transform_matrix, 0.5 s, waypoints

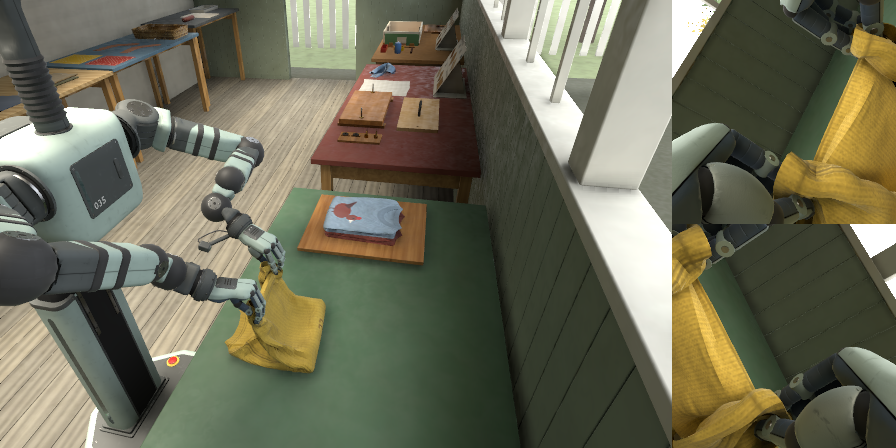R 486 -107 955, 38 0 -92, 87 35 36, 0, tips 13 32 105, 18 44 106, 3 41 107, -11 38 103. L 475 33 955, 38 -1 -92, -87 34 -36, 0, tips 13 -30 104, 18 -43 106, 3 -41 106, -10 -38 103. Base. Camera 793 -660 1610, -19 80 -58, 98 22 -2
right matrix: -0.320 0.867 0.383 0.486 0.938 0.347 -0.003 -0.107 -0.136 0.358 -0.924 0.955; gripper: 0.000; thumb: 0.013 0.032 0.105; index: 0.018 0.044 0.106; middle: 0.003 0.041 0.107; ring: -0.011 0.038 0.103
left matrix: -0.316 -0.867 0.385 0.475 -0.940 0.340 -0.005 0.033 -0.126 -0.364 -0.923 0.955; gripper: 0.000; thumb: 0.013 -0.030 0.104; index: 0.018 -0.043 0.106; middle: 0.003 -0.041 0.106; ring: -0.010 -0.038 0.103
base: 0.000 0.000 0.000

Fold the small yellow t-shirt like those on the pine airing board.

right matrix: -0.324 0.869 0.374 0.487 0.937 0.349 0.001 -0.106 -0.130 0.351 -0.927 0.954; thumb: 0.019 0.069 0.082; index: 0.015 0.021 0.093; middle: 0.005 0.027 0.098
left matrix: -0.318 -0.873 0.370 0.478 -0.940 0.340 -0.005 0.035 -0.121 -0.350 -0.929 0.953; thumb: 0.018 -0.066 0.083; index: 0.015 -0.020 0.093; middle: 0.005 -0.027 0.098; ring: -0.010 -0.038 0.102
base: 0.002 0.000 0.000
